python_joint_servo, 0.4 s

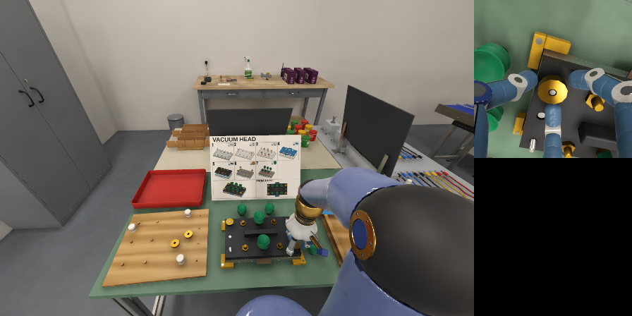R joints -5 1 -19 135 0 44 -90, 346 -70 63, 0 -1 -100, 24 97 -1, 36, tips 0 -26 147, 23 13 147, -22 13 147. Torso joints 443. Base. Head -3 36. Camera 27 147 664, 81 -4 -58, -5 -100 0
arm.servo_j([-0.089, 0.014, -0.326, 2.353, -0.002, 0.771, -1.566])
arm.gripper.move(0.036)
arm.move_thumb(0.000, -0.026, 0.147)
arm.move_index(0.023, 0.013, 0.147)
arm.move_middle(-0.022, 0.013, 0.147)
torso.move(0.443)
base.move(0.000, 0.000, 0.000)
head.move(-0.050, 0.624)

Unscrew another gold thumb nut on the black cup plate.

arm.servo_j([-0.089, 0.014, -0.329, 2.351, 0.004, 0.775, -0.611])
arm.move_thumb(0.000, -0.026, 0.146)
